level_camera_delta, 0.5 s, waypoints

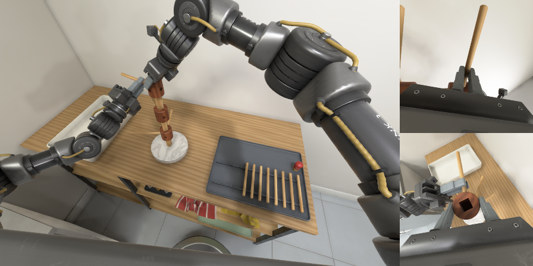R -162 308 497, -55 77 33, 52 0 85, 57. L -219 334 529, 49 -27 83, -15 -96 -23, 11. Base. Camera 727, 0 77 64, 100 0 0

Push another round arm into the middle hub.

R499503501500500500490 L496503496499501498513 B500500500
